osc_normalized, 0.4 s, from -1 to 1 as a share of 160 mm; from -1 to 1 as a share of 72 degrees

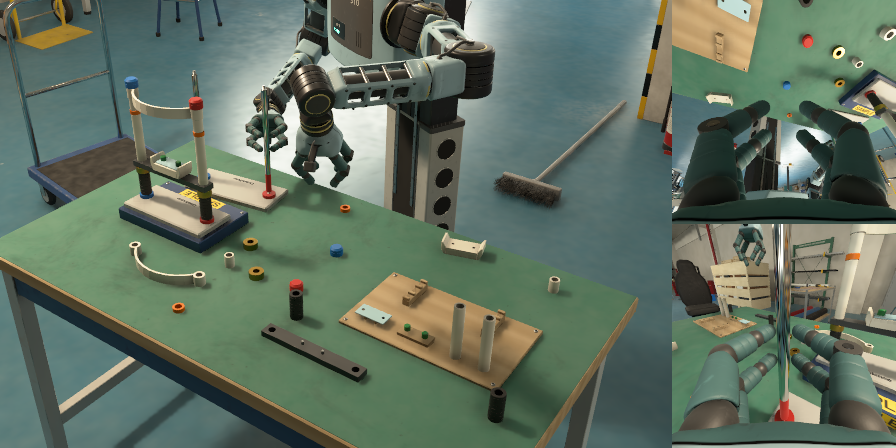R 330 -30 906, 45 89 1, 89 -45 0, 16, tips 19 -16 131, 19 16 131, -19 16 130, -19 -16 131. L 399 402 1039, -25 -30 -92, 76 -65 0, 29, tips 19 23 131, 19 -22 131, -19 -22 131, -19 22 130. Base. Camera 1052 1642 1787, -41 -75 -52, -88 48 0

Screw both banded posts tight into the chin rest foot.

[-0.110, -0.213, 0.132, -0.048, 0.020, 0.135, 0.42, 0.000, -0.022, 0.001, 0.000, 0.026, -0.001, 0.000, 0.032, 0.000, 0.000, -0.027, 0.001, -0.028, -0.079, 0.018, 0.012, -0.005, -0.049, 0.41, 0.000, 0.000, 0.000, 0.000, 0.000, 0.000, 0.000, 0.000, 0.000, 0.000, 0.000, 0.000, 0.000, 0.000, 0.000]
